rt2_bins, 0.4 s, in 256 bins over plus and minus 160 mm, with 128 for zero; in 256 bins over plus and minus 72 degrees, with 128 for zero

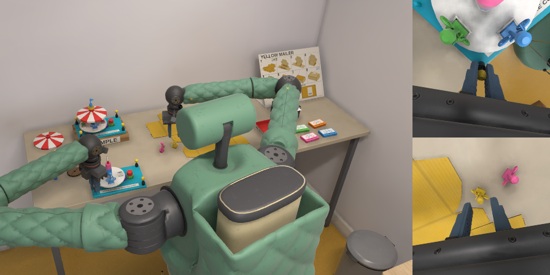R 689 -223 79, 0 0 -100, 37 93 0, 32. L 562 217 47, 0 0 -100, -94 -35 0, 13. Camera -625 568 1155, 65 -49 -58, -56 -83 6

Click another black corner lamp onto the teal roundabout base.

0 128 128 128 128 128 128 182 128 129 127 128 128 128 255
